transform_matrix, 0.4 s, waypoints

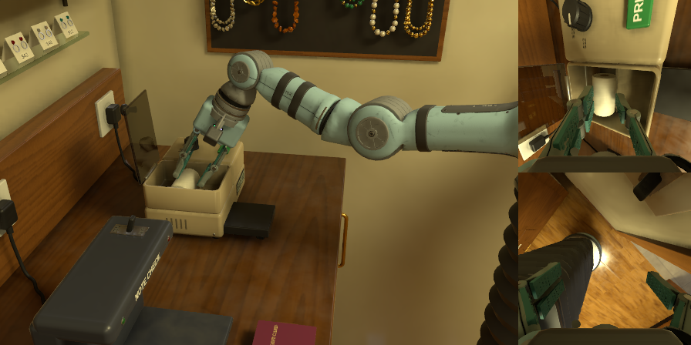R 252 -289 226, 0 0 -100, 0 -100 0, 120. L 596 506 117, 35 34 -87, -61 -62 -49, 35. Camera -220 922 598, 72 -50 -47, -57 -82 -1
right matrix: 1.000 0.000 -0.002 0.252 0.000 -1.000 0.001 -0.289 -0.002 -0.001 -1.000 0.226; gripper: 0.120
left matrix: 0.709 -0.611 0.351 0.596 -0.705 -0.622 0.340 0.506 0.010 -0.489 -0.872 0.117; gripper: 0.035

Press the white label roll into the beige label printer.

right matrix: 1.000 0.000 -0.001 0.252 0.000 -1.000 0.002 -0.289 -0.001 -0.002 -1.000 0.227
left matrix: 0.709 -0.615 0.345 0.595 -0.705 -0.620 0.344 0.505 0.002 -0.487 -0.873 0.111; gripper: 0.028
